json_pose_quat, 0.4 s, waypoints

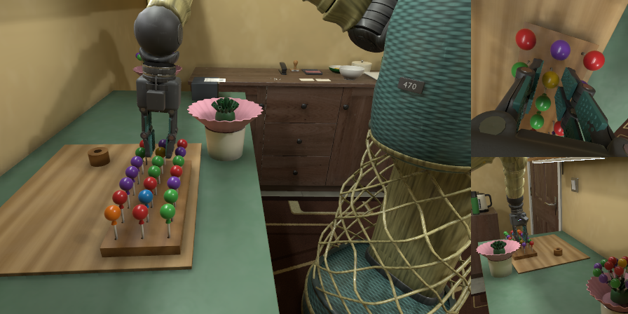R 756 -195 97, 9 -1 -100, -88 46 -8, 29. Camera 917 392 380, -46 -76 -46, -86 51 2
{"arm": {"position": [0.756, -0.195, 0.097], "rotation": [0.036, -0.519, 0.854, -0.027], "gripper": 0.029}}

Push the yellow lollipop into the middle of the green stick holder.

{"arm": {"position": [0.756, -0.194, 0.098], "rotation": [0.035, -0.523, 0.851, -0.027], "gripper": 0.012}}
